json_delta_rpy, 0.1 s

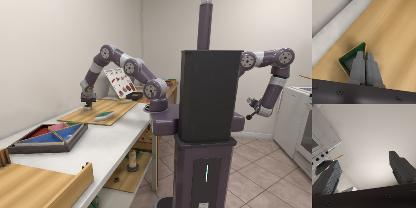R 193 -495 88, 88 -47 -9, 46 77 44, 94. L 435 625 44, 65 16 -74, 15 -99 -8, 7. Base. Camera -769 286 382, 95 -12 -27, -12 -99 0

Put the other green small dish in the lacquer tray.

{"left": {"position": {"x": 0.0, "y": 0.1, "z": -0.3}, "grip": 0.00}}
